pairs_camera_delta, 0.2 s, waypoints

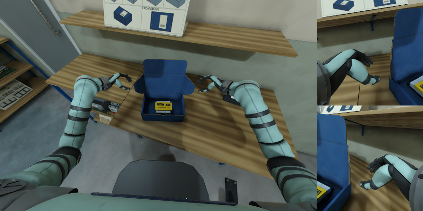R 221 -102 564, -63 25 73, 5 -93 36, 40, tips 13 13 105, 18 65 106, 3 66 106. L -162 -117 578, 66 30 69, -5 93 -36, 40, tips 12 -13 104, 18 -66 106, 3 -65 105. Base. Head 3 49. Camera 1363, -1 -56 -83

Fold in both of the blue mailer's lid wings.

R: position x=+1 y=-11 z=+6 rotation rx=-5.0 ry=-4.9 rz=+5.2 grip=+1 thumb thumb_x=+0 thumb_y=+0 thumb_z=+0 index index_x=+1 index_y=+1 index_z=+0 middle middle_x=+0 middle_y=+0 middle_z=+0 | L: position x=+0 y=-11 z=+6 rotation rx=-5.8 ry=+4.5 rz=-5.1 thumb thumb_x=+0 thumb_y=+0 thumb_z=+0 index index_x=-1 index_y=+0 index_z=+0 | base forward=+0 left=+0 turn_left=+0.0
